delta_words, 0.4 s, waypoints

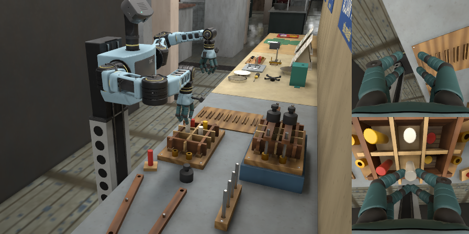R 43 573 1306, -2 100 -3, -40 -3 -92, 15, tips 18 -15 130, 19 16 130, -19 5 127, -19 -5 127. L 196 476 1818, 0 100 1, 73 0 -68, 28, tips 18 22 131, 19 -22 131, -19 -22 131, -19 21 131. Base. Camera 693, 0 39 92, 100 0 0

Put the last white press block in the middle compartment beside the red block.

R down 13 close 14t500523489i500464477m500477485r500523484 L right 0t500500500i500500500m500500500r500500500 B500500500
